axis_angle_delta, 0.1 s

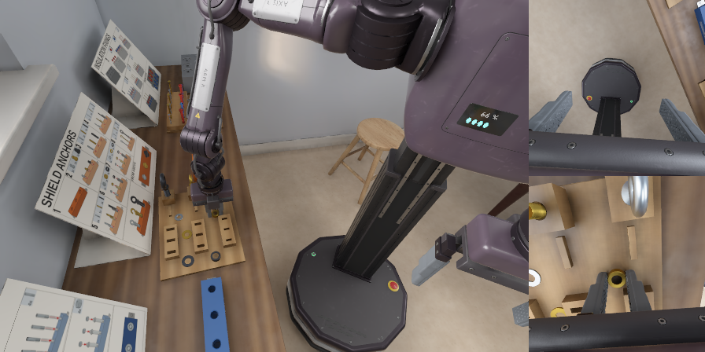R 198 -518 24, 0 0 -100, -57 82 0, 23. L 375 -19 385, 0 0 -100, 0 -100 0, 110. Base. Camera 593 -226 730, -63 -22 -75, -39 92 5

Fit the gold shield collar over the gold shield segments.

right position: 0.0 0.0 0.2; gripper: 0.0
left position: 0.0 0.0 0.0; rotation: -0.68 -0.73 0.00 0.1
